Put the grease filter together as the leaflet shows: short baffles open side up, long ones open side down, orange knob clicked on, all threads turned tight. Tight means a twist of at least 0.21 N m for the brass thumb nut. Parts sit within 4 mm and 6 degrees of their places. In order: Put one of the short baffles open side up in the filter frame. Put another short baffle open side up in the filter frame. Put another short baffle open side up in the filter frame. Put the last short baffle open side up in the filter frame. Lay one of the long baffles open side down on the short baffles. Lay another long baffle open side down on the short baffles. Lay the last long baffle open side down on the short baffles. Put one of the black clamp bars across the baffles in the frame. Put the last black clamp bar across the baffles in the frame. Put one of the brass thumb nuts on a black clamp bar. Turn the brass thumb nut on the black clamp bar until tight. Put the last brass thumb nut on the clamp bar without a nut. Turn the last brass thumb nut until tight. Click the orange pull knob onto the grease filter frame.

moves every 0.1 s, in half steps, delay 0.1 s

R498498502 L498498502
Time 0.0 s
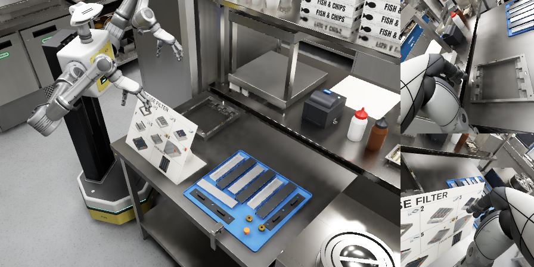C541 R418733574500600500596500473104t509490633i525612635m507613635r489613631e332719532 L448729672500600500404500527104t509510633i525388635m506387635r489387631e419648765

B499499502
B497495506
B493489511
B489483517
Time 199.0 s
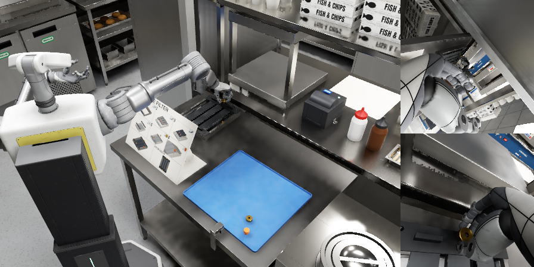C541 R519799669499600501595501533019t516534633i526568635m507569635r489545561e486695585 L336728657577437512439422487050t513483634i526416635m507416635r489456571e268758559

R499494494497590496500t500517495
R499494494497582496500t500518494
R496496493498564498500t500518494
R496496493500532500500t500518494
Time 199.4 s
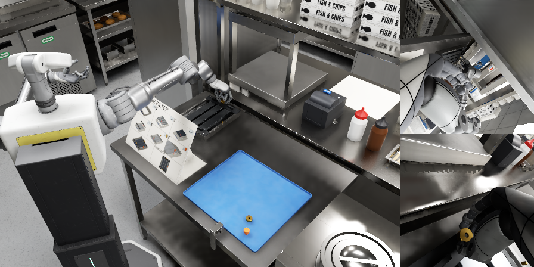C541 R519799669500600500595500469019t516533634i526568635m507569635r489547560e472706597 L336728657577437512439422487050t513483634i526416635m507416635r489456571e268759559

Rt500515495i498494498m500493497
R496494491500500498500t500516495i498493498m500492497
Rt500517495i498492498
Rt500517495
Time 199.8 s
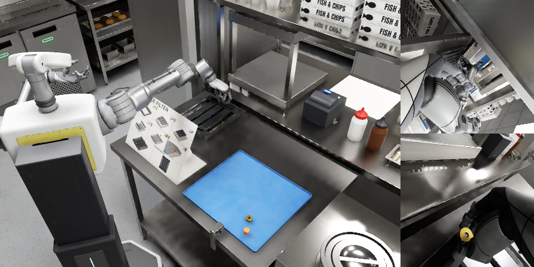C541 R519800668500600500592500461019t516534634i526569635m507569635r489547560e467712600 L336728657577437512439422487050t513483634i526416635m507416635r489456571e268759559

Rt500517495
R497494495500498500500t500510497i499495498m500495498
R497496495500496500500t500501500i500499500m500499500
R497488495500490500500t500499500i500501500m500500499e500486500
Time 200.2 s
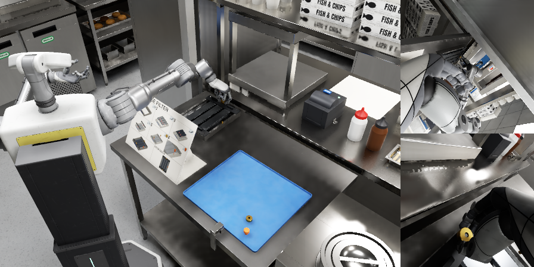C541 R519800668500600499593500462020t516534634i526569635m507569635r489547560e467712600 L336728657577437512439422487050t513483634i526416635m507416635r489456571e268759559

R497472495500478500500t500499500m500501500
R499466496500458500500i500501500
R501476496502430500500t500499500m500501500
R499492494502410502500t499495500i500505500m500504500r500498504
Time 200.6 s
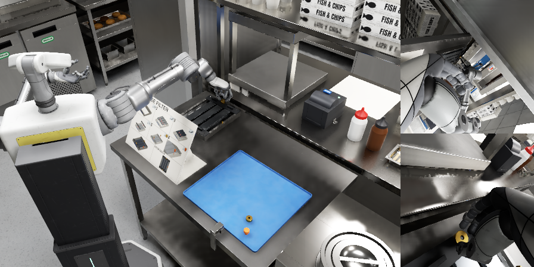C541 R519795668501600499599499485022t516532634i526570635m507571635r489547560e473702596 L336728657577437511439422487050t513483634i526416635m507416635r489456571e268759559

R497498495500402502500t499494500m500505500r500499505e559458441
R497498496500400502500t499495500r500499506
R495498497501400504500i500502500r500499506e553494440
R497498496500402502500
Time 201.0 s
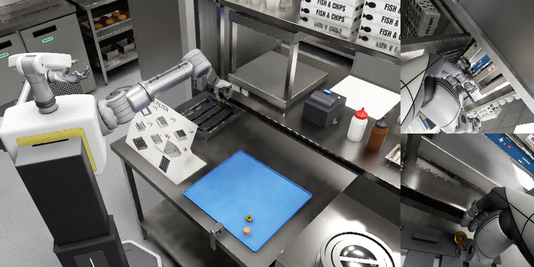C541 R519795668501600499584500555033t515526634i526575635m507576635r489545566e487692583 L336728657577437512439422487050t513483634i526416635m507416635r489456571e268759559

R501496496502402502500r500498504
R499498496503402504500
R500496498504404501500e476498532
R499490504504404501500e477534536
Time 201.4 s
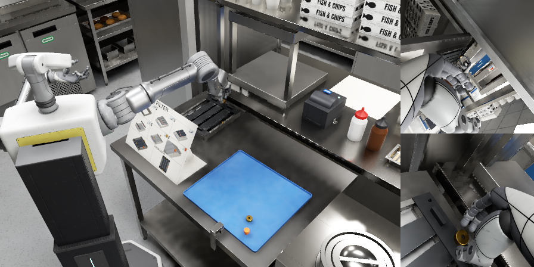C541 R519795668500600499526501597034t515526634i526576635m507576635r489543571e493691576 L336727657577437512439422486050t513483634i526416635m507416635r489456571e268759559

R498494500500402502500e487580523 Le503496504
R500502490498418502500
R499500488498454502500
R496496493
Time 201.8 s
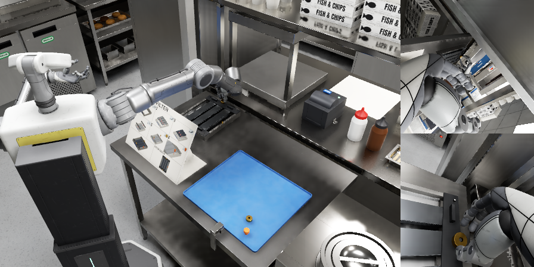C541 R519795668500600500464500593034t515526634i526576635m507576635r489543571e490702581 L336728657577438512439422487050t513483634i526416635m507416635r489456571e268759559

hold
hold
R497510496502502500500t500502500i500498500m500498500e500528498
R499522496t501505500i500494500m500494500e501542494
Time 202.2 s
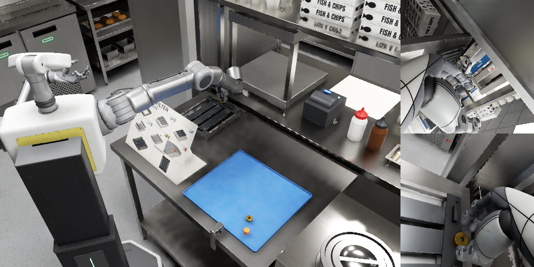C541 R519795668500600500462500592034t515526634i526576635m507576635r489543571e489704581 L336728657577437512439422487050t513483634i526416635m507416635r489456571e268759559

R501520496500502500500t501509500i500491500m500491500
R497512496500504500500t502510500i500490500m500490500
Rt500502500i500498500m500501500
R495498495502506500500t500506498i499500499m500499499r500500499e503506495
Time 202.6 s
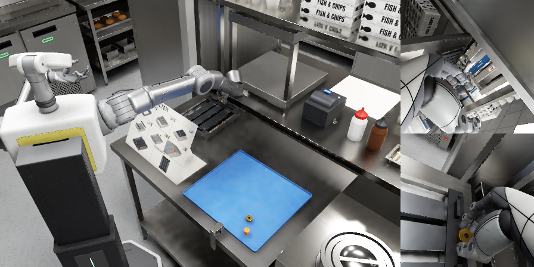C541 R519799668500600500464500593021t515531635i526568636m507568636r489543571e490709580 L336728657577437512439422487050t513483634i526416635m507416635r489456571e268758559

R497498495500516500500t501514495i498497498m500496497r500500497
R497496496500528500500t502518494i498494498m499492497
R497496496502556500500t501516495i499493498r500500497
R497496496502584500500t501518495i499491498m500490497r500500497
